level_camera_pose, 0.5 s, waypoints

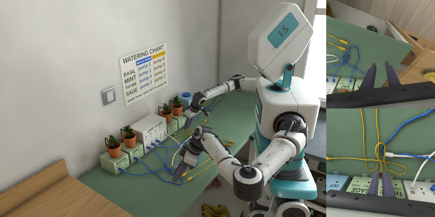R 98 901 1536, -29 91 28, -69 0 -72, 11. L 8 800 939, -46 88 8, -19 -1 -98, 31. Base. Camera 955, -3 44 90, 100 6 0
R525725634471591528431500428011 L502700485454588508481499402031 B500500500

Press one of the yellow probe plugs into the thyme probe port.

R515728636468591526438500422000
